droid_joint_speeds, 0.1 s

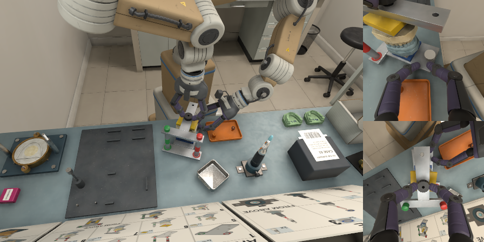R joints 77 17 -108 103 -71 -17 131, 306 -152 125, 0 0 -100, 72 69 0, 20, tips 0 -19 145, 0 18 146. L joints 45 -5 -96 36 -36 24 108, 282 -86 26, -22 -73 -64, -96 29 0, 12, tips 0 14 146, 0 -14 147. Torso joints 708. Base. Camera 677 -377 630, -55 30 -78, 44 90 4

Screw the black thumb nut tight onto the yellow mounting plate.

[-0.19, 0.05, 0.27, -0.01, -0.24, -0.12, 1.72, 0.96, 0.000, -0.018, 0.011, 0.000, 0.042, 0.024, 0.00, 0.00, 0.00, 0.00, 0.00, 0.00, 0.00, 0.90, 0.000, 0.000, 0.000, 0.000, 0.000, 0.000, 0.000, 0.000, 0.000, 0.00]
